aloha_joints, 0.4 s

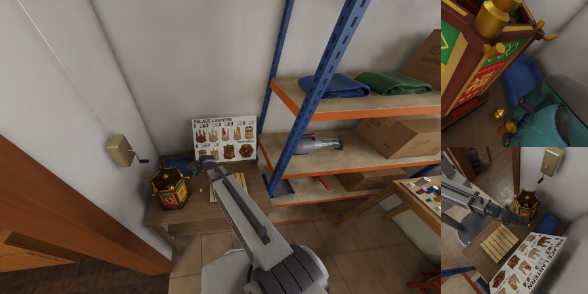R joints -22 79 50 23 -48 -39, 590 294 96, 0 0 -100, 64 77 0, 3, tips 15 39 121, 23 62 123, 6 52 120, -8 29 64, -17 31 56. Torso joints 697. Base. Camera 35 166 880, 71 -5 -70, -7 -100 0
[-0.386, 1.380, 0.050, 0.404, -0.838, -0.682, 0.03, 0.015, 0.039, 0.121, 0.023, 0.062, 0.123, 0.006, 0.052, 0.120, -0.008, 0.029, 0.064, -0.017, 0.031, 0.056, 0.697, 0.000, 0.000, 0.000]

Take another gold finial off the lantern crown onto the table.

[-0.383, 1.267, 0.063, 0.451, -0.728, -0.757, 0.00, 0.018, 0.053, 0.115, 0.021, 0.048, 0.119, 0.006, 0.052, 0.120, -0.008, 0.028, 0.063, -0.016, 0.031, 0.057, 0.697, 0.000, 0.000, 0.000]
